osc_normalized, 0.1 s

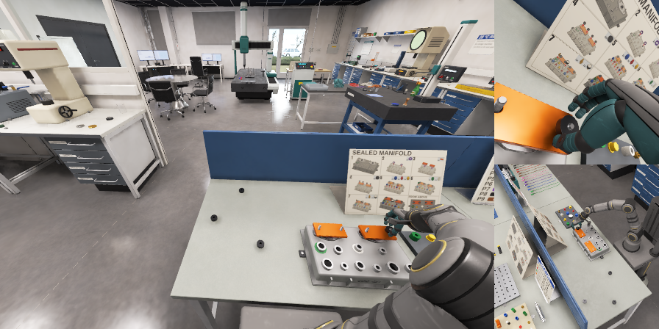R 401 -338 101, 0 0 -100, 92 -38 0, 36, tips 15 12 105, 20 60 105, 4 61 105. Base. Camera 26 162 638, 81 4 -59, 5 -100 0

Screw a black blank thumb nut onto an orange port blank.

[0.005, 0.026, -0.001, 0.000, 0.000, 0.000, 0.48, 0.000, 0.000, 0.000, 0.000, 0.000, 0.000, 0.000, 0.000, 0.000, 0.000, 0.000, 0.000]
